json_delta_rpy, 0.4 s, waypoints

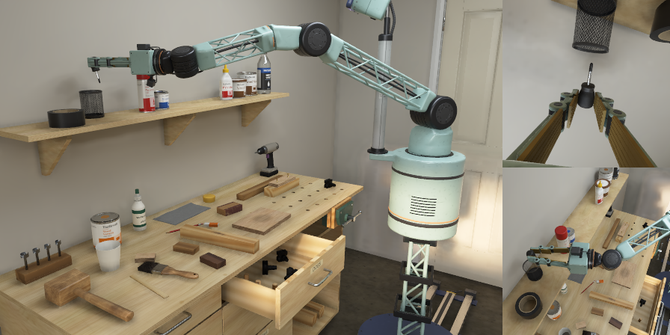R -703 1124 1602, -13 99 0, -99 -13 0, 35. Base. Camera -1982 -16 1646, 89 38 -26, 39 -92 -1

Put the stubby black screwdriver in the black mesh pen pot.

{"arm": {"position": {"x": 0.2, "y": 38.2, "z": -32.4}, "rotation": {"roll": 1.1, "pitch": 0.3, "yaw": 0.4}, "grip": 0.14}, "base": {"forward": 0.0, "left": 0.1, "turn_left": 0.0}}
